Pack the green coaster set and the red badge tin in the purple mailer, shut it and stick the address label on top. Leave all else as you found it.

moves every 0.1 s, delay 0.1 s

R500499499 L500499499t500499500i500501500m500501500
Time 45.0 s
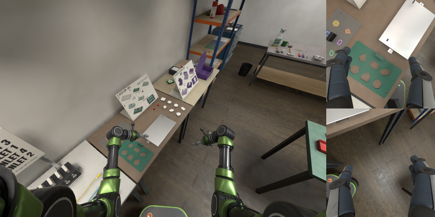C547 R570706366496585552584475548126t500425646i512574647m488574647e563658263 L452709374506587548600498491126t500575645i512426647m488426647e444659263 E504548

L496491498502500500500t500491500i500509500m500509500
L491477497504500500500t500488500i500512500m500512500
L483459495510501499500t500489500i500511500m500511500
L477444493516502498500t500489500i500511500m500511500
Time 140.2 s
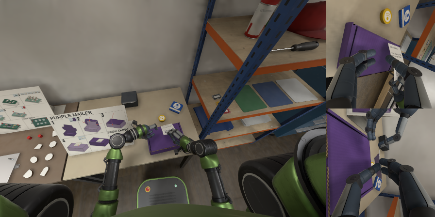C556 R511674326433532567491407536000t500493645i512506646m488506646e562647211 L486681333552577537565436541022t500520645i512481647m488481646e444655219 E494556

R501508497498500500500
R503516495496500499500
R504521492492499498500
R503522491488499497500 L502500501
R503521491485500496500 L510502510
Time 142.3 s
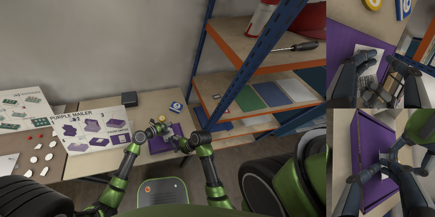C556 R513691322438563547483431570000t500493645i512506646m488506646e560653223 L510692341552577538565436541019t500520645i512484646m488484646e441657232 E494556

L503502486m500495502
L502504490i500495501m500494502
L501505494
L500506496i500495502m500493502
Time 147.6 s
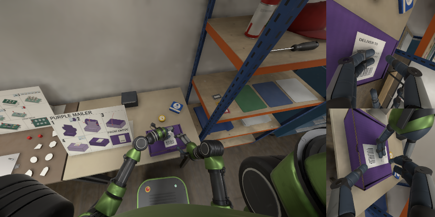C556 R523681317444555562492422562059t500461646i512537647m488537646e556646208 L512691334552577538565436541024t500520645i512478647m488479647e438656226 E494556

R521468537517516500500 L506506471i500494502m500489503
R519470540516515500500 L506506473i500495501m500490502
R516473538515513500500 L505506477m500490502
R513477533513511500500 L504506482i500496501m500490502
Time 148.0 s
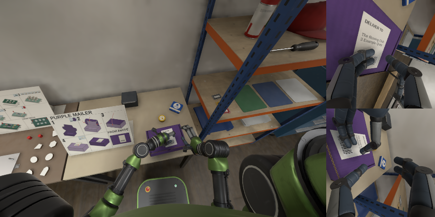C556 R531670329457541581501411546060t500461646i512538647m488538646e553646208 L513691325552577538565436541024t500520645i512479647m488479648e433655220 E494556

R509483525510509500500 L503506488m500490502
R506488518507507500500 Lm500491502
R504493511 Li500496502
hold
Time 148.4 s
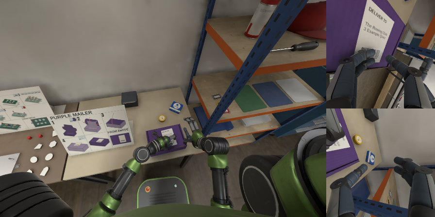C556 R534665337465533588505407537060t500461646i512538647m488538646e554647210 L514692322552577538565436541023t500520645i512480647m488480647e431654219 E494556

hold
Li500495501
hold
Li500495501
hold
Lm500490502
R500500499
R500500498
hold
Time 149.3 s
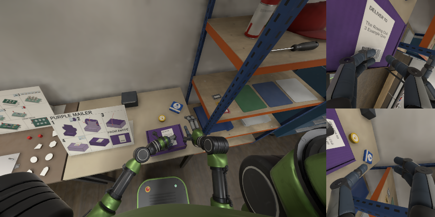C556 R535664338466531589506407535060t500461646i512538647m488538646e554647211 L514692321552577538565436541022t500520645i512481647m488481647e431654219 E494556

Li500495501m500491502
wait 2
L500498498t500509501i500486501m500481501
L499490498t500517500i500475499m500470499
L495479497t500518500i500470499m500465498
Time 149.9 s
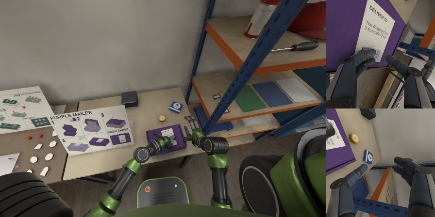C556 R535664338466531589506407535060t500461646i512538647m488538646e554647210 L514692321552577538565436541024t500522646i512480647m488480647e431654219 E494556

L490470496i500473498m500468497
R500500500 L482462495i500481498m500477497
L475455493i500502500m500497500
L466454491i500511501m500513502
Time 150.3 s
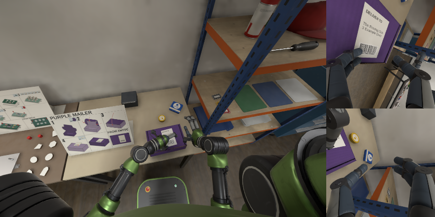C556 R534664338466531589506407535060t500461646i512538647m488538646e554647210 L512684320552577537565436542074t500539646i512450645m488445644e431653216 E494556

L459455489i500512501m500517502
L454460488i500508501m500513501
L453466488
L458474489
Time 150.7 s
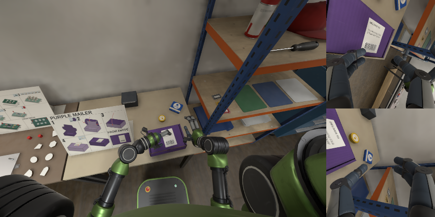C556 R535664338466531589506407535060t500461646i512538647m488538646e554647210 L501670318552577537565436542063t500539646i512460646m488459646e433651208 E494556

L465482491m500502500
L478490494
L488495497
hold
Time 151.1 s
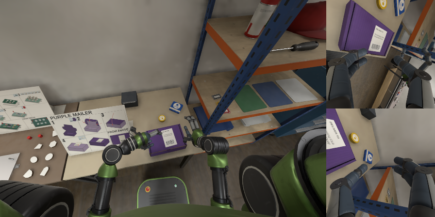C556 R535664338466531589506407535060t500461646i512538647m488538646e554647211 L489663315552577537564436542061t500539646i512462647m488462646e441649202 E494556

hold
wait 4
L500501500
L500501501
hold
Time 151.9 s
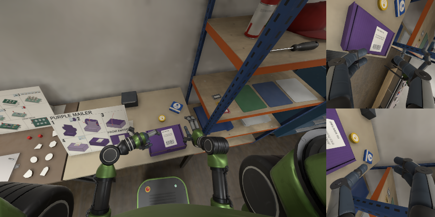C556 R535664338466531589506407535060t500461646i512538647m488538646e554647211 L488663314552577537565436542060t500539646i512462647m488462646e442649202 E494556

hold
hold
hold
hold
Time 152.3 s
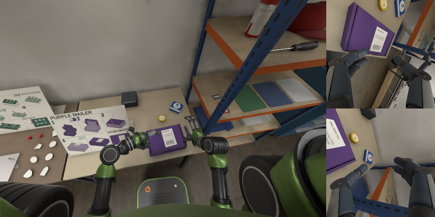C556 R535664338466531589506407535060t500461646i512538647m488538646e554647211 L488663315552577537565436542060t500539646i512462647m488462646e442649202 E494556

hold
hold
hold
hold
